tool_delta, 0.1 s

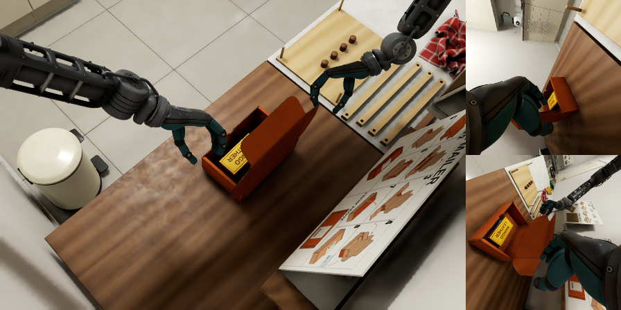R -22 819 397, 34 77 -54, 86 -2 52, 40, tips 15 19 124, 21 74 125, 4 75 125, -13 75 121. L 299 921 597, -31 65 -69, 91 1 -41, 40, tips 15 -19 124, 21 -74 125, 4 -74 125, -13 -75 122. Base. Camera 1079, 5 90 43, 100 -5 0

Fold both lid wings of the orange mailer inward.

R497489510497500480499t500500500i500500500m500500499r500500500 L500500500500500500499t499500500i500500500r500500500
